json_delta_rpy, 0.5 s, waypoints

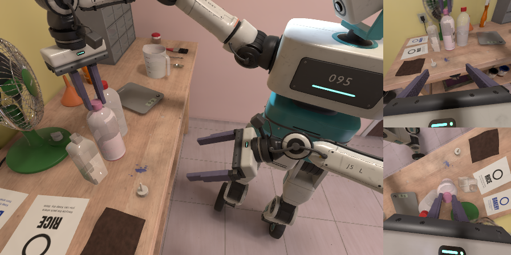R 407 -583 236, 0 0 -100, 97 -26 0, 30. L 375 -272 126, 18 -85 -50, -98 -20 0, 119. Camera 708 -153 601, -65 -28 -71, -43 90 4

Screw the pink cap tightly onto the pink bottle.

{"right": {"position": {"x": 0.1, "y": -0.8, "z": -9.1}, "rotation": {"roll": 0.0, "pitch": -0.1, "yaw": 0.0}, "grip": 0.19}, "left": {"position": {"x": -0.1, "y": 0.4, "z": 0.3}}}
